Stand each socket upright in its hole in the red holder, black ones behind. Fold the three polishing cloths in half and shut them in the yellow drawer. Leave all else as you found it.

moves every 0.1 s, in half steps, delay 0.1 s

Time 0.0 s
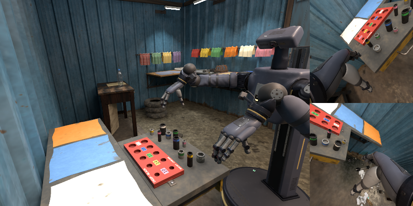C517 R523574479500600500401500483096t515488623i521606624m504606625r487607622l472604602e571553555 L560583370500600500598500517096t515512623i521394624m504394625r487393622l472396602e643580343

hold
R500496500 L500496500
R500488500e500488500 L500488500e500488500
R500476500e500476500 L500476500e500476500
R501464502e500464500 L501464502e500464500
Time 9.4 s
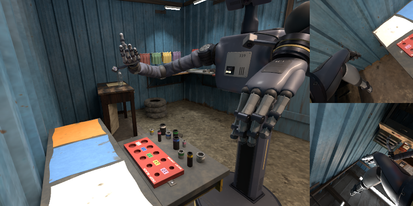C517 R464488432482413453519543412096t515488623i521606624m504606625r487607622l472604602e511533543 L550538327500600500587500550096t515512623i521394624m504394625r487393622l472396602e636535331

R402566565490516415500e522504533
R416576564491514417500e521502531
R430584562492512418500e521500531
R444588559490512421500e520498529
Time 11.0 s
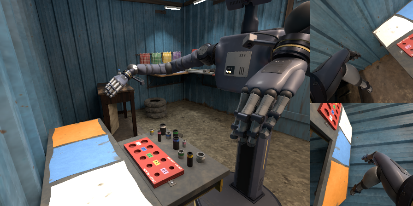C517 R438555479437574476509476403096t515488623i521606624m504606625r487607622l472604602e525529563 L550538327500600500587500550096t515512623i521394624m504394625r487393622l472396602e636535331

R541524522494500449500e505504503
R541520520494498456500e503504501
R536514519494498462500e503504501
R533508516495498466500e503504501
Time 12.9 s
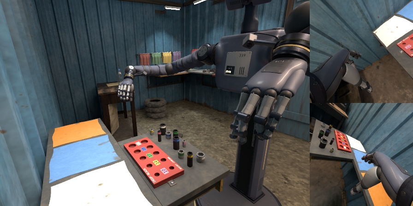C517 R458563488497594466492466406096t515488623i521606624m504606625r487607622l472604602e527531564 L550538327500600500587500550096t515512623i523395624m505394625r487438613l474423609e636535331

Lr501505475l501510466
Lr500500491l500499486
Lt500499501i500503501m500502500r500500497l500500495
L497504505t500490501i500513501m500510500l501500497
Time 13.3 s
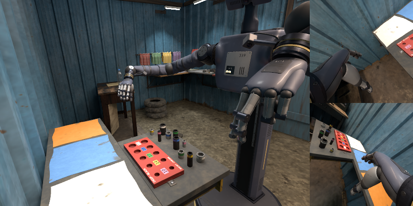C517 R458563488497594466492466406096t515488623i521606624m504606625r487607622l472604602e527531564 L550538327500600500587500550096t515512623i524395624m506394625r490460568l478461563e636535331

L496508512500502500500t500489501i500515501m500512500
L491516524500506500500t500485501i500512500m500512500
L485526537500510500500t500487500i500510499m500512500
L479536549500512500500t500487500i500511500m500512500
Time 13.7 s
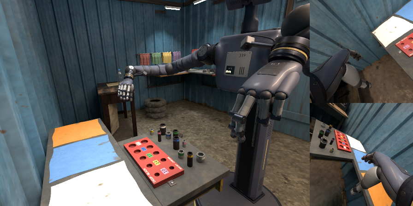C517 R458563488497594466492466406096t515488623i521606624m504606625r487607622l472604602e527531564 L549540330500600500588500548078t515501624i524410626m506406625r490460566l479461560e636536331

L474544560500514500500t500487500i500512500m500512500
L470548567500516500500t500488500i500512500m500512500
L470548569500516500500t500490500i500505500m500511500
L471548571500518500500t500498500i500505500m500505500
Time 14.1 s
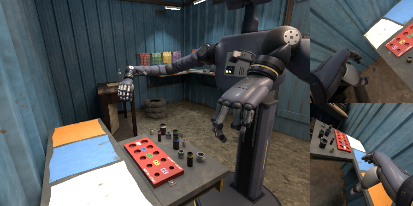C517 R458563488497594466492466406096t515488623i521606624m504606625r487607622l472604602e527531564 L543548342500600500592500539048t515485624i524423625m506420625r490460566l479461560e632542334

L471548571500518500500t500498500i500502500m500504500
L470550569500516500500t500497499i500503499m500502499r500500499
L470550569501516502500t499500500i500501500m500501500
L470550569501518502500t500496500i500503500m500502500
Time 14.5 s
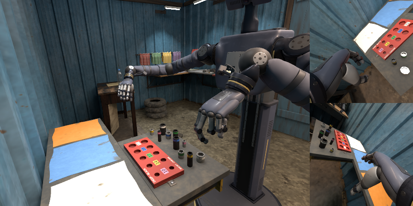C517 R458563488497594466492466406096t515488623i521606624m504606625r487607622l472604602e527531564 L537559357501600500596500527037t515480624i524428625m506427625r490460566l479461560e626549338

L470548569500518500500t501487497i499507499m500507498r500499498l500500498
L474548566502516499500t500499500i500499500m501500500r500500501l501500500
L476548559500514500500r500500501l500500501
L481546544500512500500l500500501
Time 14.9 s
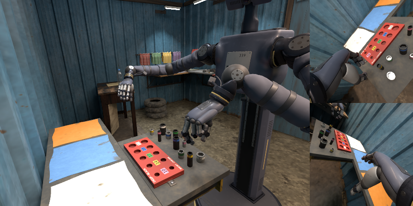C517 R458563488497594466492466406096t515488623i521606624m504606625r487607622l472604602e527531564 L531569372500600500599500515024t516471623i523433625m506432624r490460565l479461559e621555344

L487542530501508502500
L494540519
L497538509
L499540504500500500500
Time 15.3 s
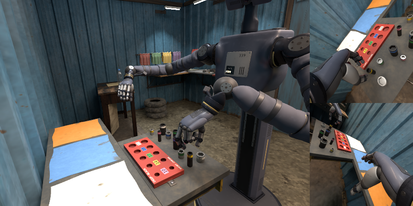C517 R458563488497594466492466406096t515488623i521606624m504606625r487607622l472604602e527531564 L528579379500600500600500509035t515478624i524428625m507428625r490460566l479461560e619560348

L501540502
L501534502
L500526500
L500516500
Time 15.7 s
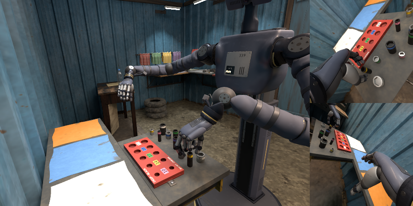C517 R458563488497594466492466406096t515488623i521606624m504606625r487607622l472604602e527531564 L528587380500600500600500509035t515478624i524428625m507428625r490460566l479461560e622563349

hold
hold
Lt500498500i500501500m500501500
Lt500495500i500504500m500505500
hold
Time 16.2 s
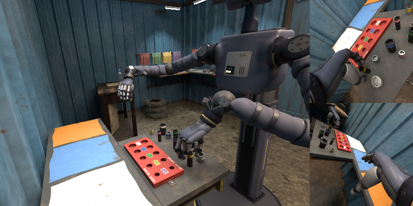C517 R458563488497594466492466406096t515488623i521606624m504606625r487607622l472604602e527531564 L528589380500600500600500509034t515477624i524428625m507428625r490460566l479461560e622563350

Lt500496500i500504500m500505500
Lt500496500i500504500m500505500
Li500504500m500505500
Lt500496500i500504500m500505500
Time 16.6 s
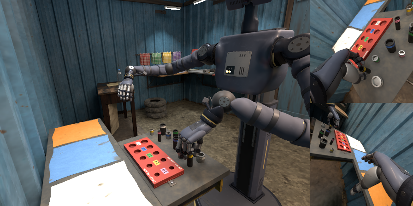C517 R458563488497594466492466406096t515488623i521606624m504606625r487607622l472604602e527531564 L528589380500600500600500509023t515472624i524434625m507435625r490460566l479461560e622563350

Lt500496500i500504500m500505500
Li500504500m500505500
Lt500501500i500505500m499500500
Li500505500
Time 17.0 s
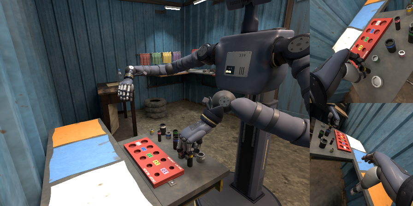C517 R458563488497594466492466406096t515488623i521606624m504606625r487607622l472604602e527531564 L528589380500600500600500509016t515470625i524439625m507439626r490460566l479461560e622563350

Li500505500
Li500503500
Lt500494499i499501499m500503499r500500499
Lt501490498i499502499m500504499r500500497l501500497
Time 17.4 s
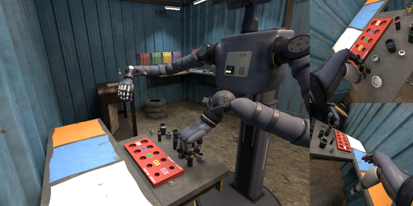C517 R458563488497594466492466406096t515488623i521606624m504606625r487607622l472604602e527531564 L528589380500600500600500509016t515471625i524442626m506439625r490460566l479461560e622563350

hold
Lt501491498i499504499m500504499r500500497
Lt501491498i499506498m500505498r500500497l501500497
Lt501489497m500506497
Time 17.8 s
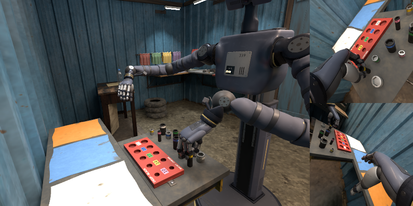C517 R458563488497594466492466406096t515488623i521606624m504606625r487607622l472604602e527531564 L528589380500600500600500509013t515468624i524441626m506440625r490460563l479461557e622563350

Lr500500497
Lt501488497i499507498m500507498r500500497l500500498
Ll500500498
L500494500
L500486500r500499498l500499498
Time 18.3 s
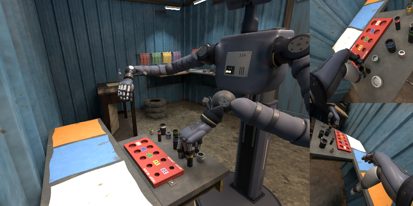C517 R458563488497594466492466406096t515488623i521606624m504606625r487607622l472604602e527531564 L528589380500600500600500509012t515469624i524442625m506441625r490460559l479461553e622563350

L500472500
L497460499
L487456498t501487496m500506497r500499499l500499499
L472460497t502485495m500507496
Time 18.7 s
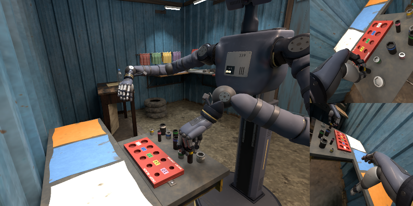C517 R458563488497594466492466406096t515488623i521606624m504606625r487607622l472604602e527531564 L527584380500600500600500509012t515469625i524443625m506441626r490460557l479460552e621562349

L451476498t502483495i498508497m499508496r499499499
L433490495t502483494m499509496r499498499l500499500
L422496495
L420498493
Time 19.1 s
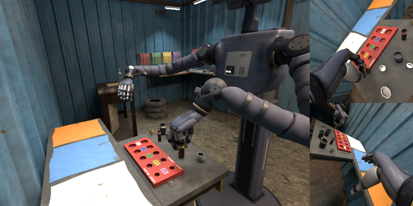C517 R458563488497594466492466406096t515488623i521606624m504606625r487607622l472604602e527531564 L518578379500600500600500509012t515468624i524443625m506441625r490458556l478459551e610560350

L420498493
L420498493
L429500495
L441504494
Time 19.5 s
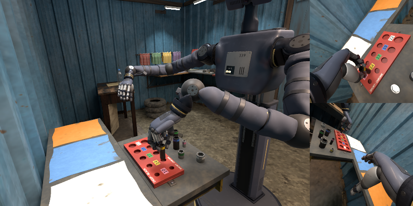C517 R458563488497594466492466406096t515488623i521606624m504606625r487607622l472604602e527531564 L500578377501600500600499509012t515468624i524442625m506441625r490457556l478458551e596556355

L458514495
L476522498
L491524499
L498520501
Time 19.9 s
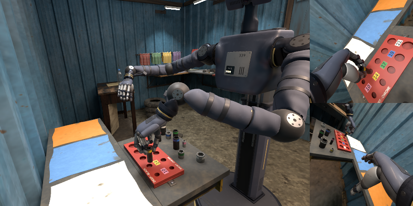C517 R458563488497594466492466406096t515488623i521606624m504606625r487607622l472604602e527531564 L491580377500600500600500509011t515468624i524442625m506441625r490457556l478458551e590554359

L500512500
L500506500
hold
hold
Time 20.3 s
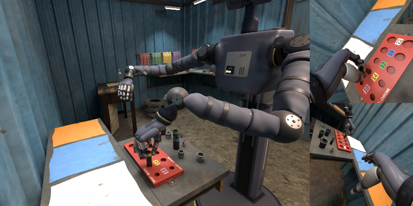C517 R458563488497594466492466406096t515488623i521606624m504606625r487607622l472604602e527531564 L490584377500600500600500509011t515468624i524442625m506441625r490457556l478458551e590555360

hold
L500502500
L500506500
L500510500
L500510500
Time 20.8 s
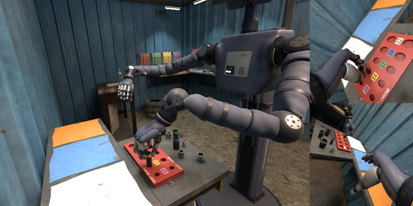C517 R458563488497594466492466406096t515488623i521606624m504606625r487607622l472604602e527531564 L490585377500600500600500509011t515468624i524442625m506441625r490457556l478458551e590556360

L500510500
L500508500
L502506499
hold
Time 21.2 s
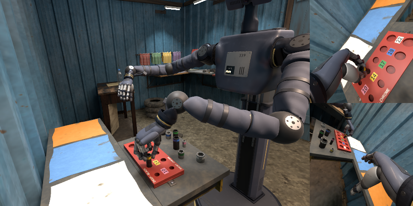C517 R458563488497594466492466406096t515488623i521606624m504606625r487607622l472604602e527531564 L490587377500600500600500509011t515468624i524442625m506441625r490457556l478458551e590556360

hold
L500500500
hold
Lt501488497i499506498m500507497
Lt500496499i500502499m500502499
Lt500501500i500499500m500499500
Lt500502500i500498500m500498500
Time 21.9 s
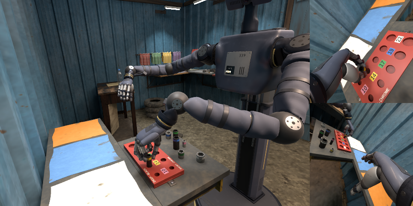C517 R458563488497594466492466406096t515488623i521606624m504606625r487607622l472604602e527531564 L490587377500600500600500509012t515469624i524442625m506441625r490457556l478458551e591557360

Lt500503500i500497500m500497500
Lt500504500i500496500m500496500
Lt500506500i500491500m500493500r500500503l501502502
Lt500503500r500501504l500501503
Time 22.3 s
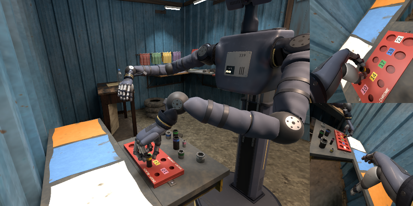C517 R458563488497594466492466406096t515488623i521606624m504606625r487607622l472604602e527531564 L490587377500600500600500509019t515472624i524439625m506437625r490457556l478458551e591557360

Lr500502507l501502506
Ll500500504
Lr500500503l500501502
Lr500500502l500500502
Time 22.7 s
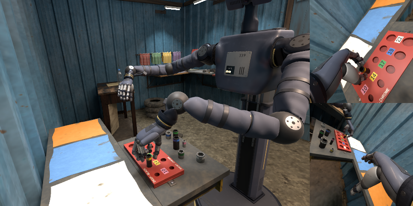C517 R458563488497594466492466406096t515488623i521606624m504606625r487607622l472604602e527531564 L490587377500600500600500509029t515475624i524431626m506432625r490459563l478460556e591557360

Lr500500502
hold
Lr500500502l501500501
L500498500r500501501
L500490500
L502482499t500504500i500496500m500496500l500501501
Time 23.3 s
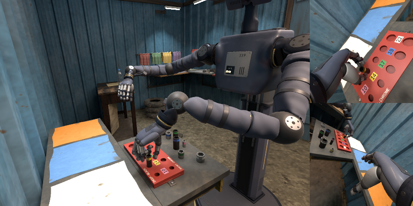C517 R458563488497594466492466406096t515488623i521606624m504606625r487607622l472604602e527531564 L490587377500600500600500509029t515475624i524431626m506431625r490460566l479460559e591557360

L511468501t500507500i500493500m500493500
L523462505
L550470511500498500500e528502476
L577488514
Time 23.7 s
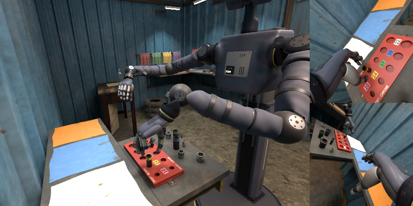C517 R458563488497594466492466406096t515488623i521606624m504606625r487607622l472604602e527531564 L494580377500600500600500509041t515481624i524425626m506425625r490460566l478461560e591555359

L592498516499496498500
L597500518500494500500
L599502519502494499500
L602502521501496497500
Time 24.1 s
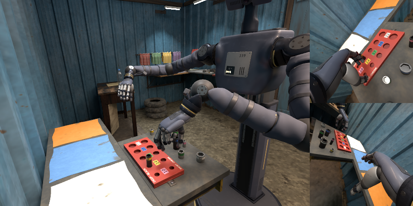C517 R458563488497594466492466406096t515488623i521606624m504606625r487607622l472604602e527531564 L513579381499600500599501513043t515482624i524424626m506425625r490460566l478461560e604560353

L599500517499496498500
L592502517499496498500
L575510515501496497500
L556518511
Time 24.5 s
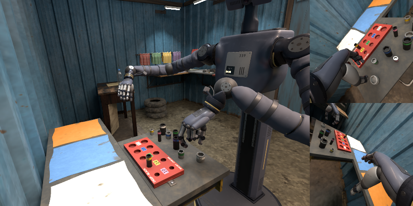C517 R458563488497594466492466406096t515488623i521606624m504606625r487607622l472604602e527531564 L533580385499600500599501516043t515482624i524424626m506425625r490460566l478461560e619563350

L532532506
L513542502
L503546501500500500500
L500544500
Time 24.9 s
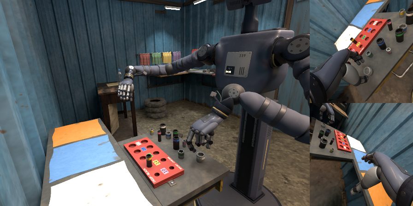C517 R458563488497594466492466406096t515488623i521606624m504606625r487607622l472604602e527531564 L539587386500600500599500516043t515482624i524424626m506425625r490460566l478461560e628565350

L500536500
L500524500
L502512499
L502504499
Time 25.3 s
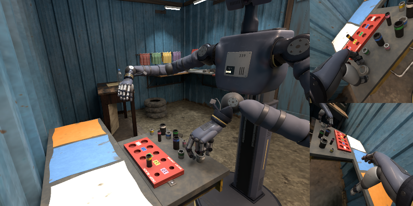C517 R458563488497594466492466406096t515488623i521606624m504606625r487607622l472604602e527531564 L539593386500600500599500516043t515482624i524424626m506425625r490460566l478461560e631567352

hold
hold
Lt500494500i500506500m500505500
hold
Lt500494500i500506500m500505500
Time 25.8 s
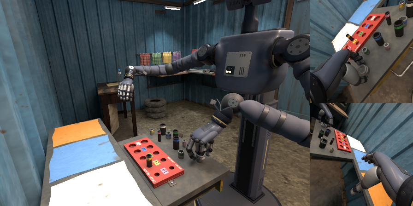C517 R458563488497594466492466406096t515488623i521606624m504606625r487607622l472604602e527531564 L539594386500600500599500516038t515480624i524427626m506427625r490460566l478461560e631567352

Lt500495500i500506500m500505500
Lt500496500i500506500m500505500
Lt500501500i500506500m500505500
Lt500501500i500501500m500505500
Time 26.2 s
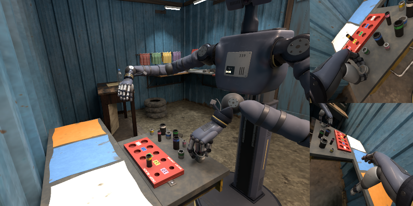C517 R458563488497594466492466406096t515488623i521606624m504606625r487607622l472604602e527531564 L539594386500600500599500516027t515475625i524434626m506433626r490460566l478461560e631567352

Lt501493499i499504499m500502499
L500500500t502484496i499505498m500504498r500500497l501499498
Lt502479494i499508497m500506496
Lm500507497r500500497l501499497
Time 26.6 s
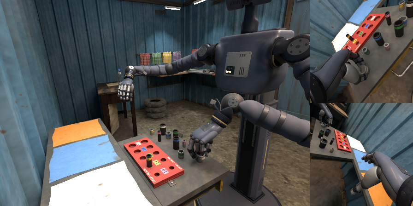C517 R458563488497594466492466406096t515488623i521606624m504606625r487607622l472604602e527531564 L539594386500600500599500516025t515474624i524435626m506434625r490460565l479461559e631567352

Lt501482495i498510497m500508497r500500497l501500497
Lm500509497
Lr500500497l500500498
Lr500500497l500500498
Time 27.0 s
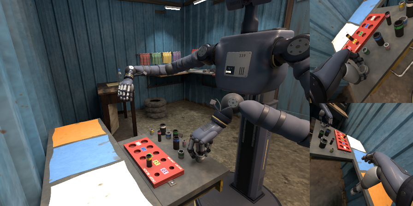C517 R458563488497594466492466406096t515488623i521606624m504606625r487607622l472604602e527531564 L539594386500600500599500516024t515473624i524434625m506434625r490460561l479461555e631567352

L500494500
L500486500r500499497l500499498
L500474500e489490491
L500460500e483486487
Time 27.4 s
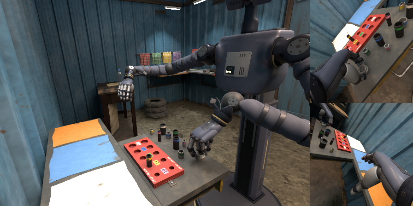C517 R458563488497594466492466406096t515488623i521606624m504606625r487607622l472604602e527531564 L539592386500600500599500516024t515473624i524434625m506434625r490460558l479460553e631567352

L500450500r500499499l500499498
L500444500
L491450505
L477460514r500498499
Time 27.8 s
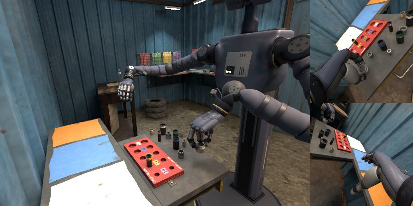C517 R458563488497594466492466406096t515488623i521606624m504606625r487607622l472604602e527531564 L539581386500600500599500516024t515473624i524434625m506434625r490459557l478459551e627564349

L458474525
L439488538
L428496543
L426498544
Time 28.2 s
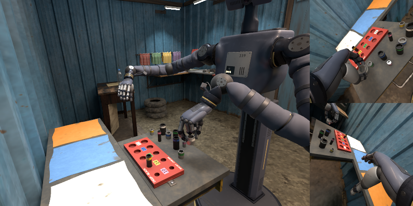C517 R458563488497594466492466406096t515488623i521606624m504606625r487607622l472604602e527531564 L528577392500600500599500516024t515473624i524434625m506434625r490457556l478459551e614564353

L426498544
L426498544
L426498544
L427500546501498502500
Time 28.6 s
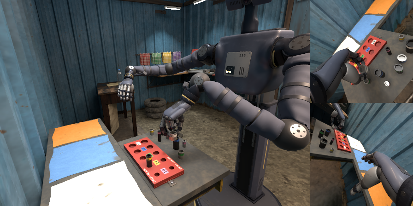C517 R458563488497594466492466406096t515488623i521606624m504606625r487607622l472604602e527531564 L513577401501600500599499516024t515473624i524434625m506434625r490457556l478459551e598563362

L427500546
L426498544
L427498541
L428498543
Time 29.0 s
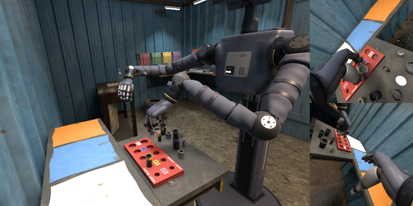C517 R458563488497594466492466406096t515488623i521606624m504606625r487607622l472604602e527531564 L497577411500600500599500517024t515473624i524434625m506434625r490457556l478459551e584560372

L437502538e453466535
L451508529e463464517
L468518517e477472501
L485528507e489482491
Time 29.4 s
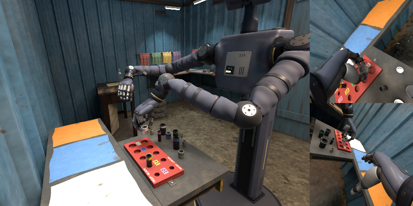C517 R458563488497594466492466406096t515488623i521606624m504606625r487607622l472604602e527531564 L484578418500600500599500517024t515473624i524434625m506434625r490457556l478459551e574553380

L496532501e499494490
L500534500e505504496
L500532500500500500500
L502526499
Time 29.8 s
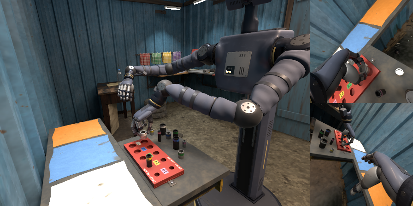C517 R458563488497594466492466406096t515488623i521606624m504606625r487607622l472604602e527531564 L483585419500600500599500517024t515473624i524434625m506434625r490457556l478459551e573552379

L502516499t500483495
hold
hold
hold
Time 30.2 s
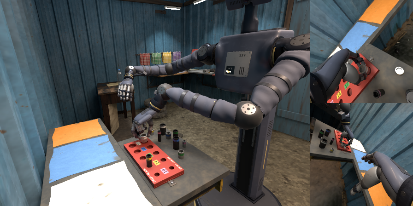C517 R458563488497594466492466406096t515488623i521606624m504606625r487607622l472604602e527531564 L483588419500600500599500517024t514473624i524435625m506434625r490457556l478459551e574553379

hold
L501500502
L503502501
L503506501
L500510500
